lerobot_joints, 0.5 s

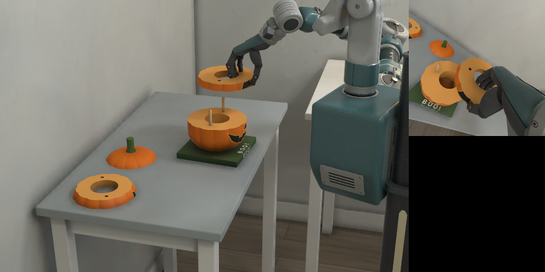R joints 116 71 -90 123 84 -74 43, 483 -198 202, 6 4 -100, 97 22 7, 41, tips 16 18 124, 20 76 125, 4 72 125, -12 77 121, -27 71 109. Torso joints 519. Base. Camera -503 1350 841, 54 -74 -41, -81 -58 -2
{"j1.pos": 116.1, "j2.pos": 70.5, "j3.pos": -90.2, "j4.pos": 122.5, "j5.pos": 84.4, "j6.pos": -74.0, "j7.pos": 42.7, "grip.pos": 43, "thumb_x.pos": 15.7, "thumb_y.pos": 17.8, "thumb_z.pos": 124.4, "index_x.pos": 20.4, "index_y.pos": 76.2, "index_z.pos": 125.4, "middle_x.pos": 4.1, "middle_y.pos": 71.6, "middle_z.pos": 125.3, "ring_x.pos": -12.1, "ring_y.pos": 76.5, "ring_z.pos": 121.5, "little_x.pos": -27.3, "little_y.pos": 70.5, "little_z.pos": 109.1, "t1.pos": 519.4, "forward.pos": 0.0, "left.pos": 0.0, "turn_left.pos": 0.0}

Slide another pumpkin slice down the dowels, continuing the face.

{"j1.pos": 114.8, "j2.pos": 62.7, "j3.pos": -91.9, "j4.pos": 129.8, "j5.pos": 79.0, "j6.pos": -72.7, "j7.pos": 56.4, "grip.pos": 28, "thumb_x.pos": 16.8, "thumb_y.pos": 49.8, "thumb_z.pos": 115.3, "index_x.pos": 20.5, "index_y.pos": 59.5, "index_z.pos": 122.2, "middle_x.pos": 4.4, "middle_y.pos": 60.9, "middle_z.pos": 121.5, "ring_x.pos": -12.1, "ring_y.pos": 72.9, "ring_z.pos": 120.8, "little_x.pos": -27.4, "little_y.pos": 70.3, "little_z.pos": 109.1, "t1.pos": 521.4, "forward.pos": 0.1, "left.pos": -0.2, "turn_left.pos": 0.0}
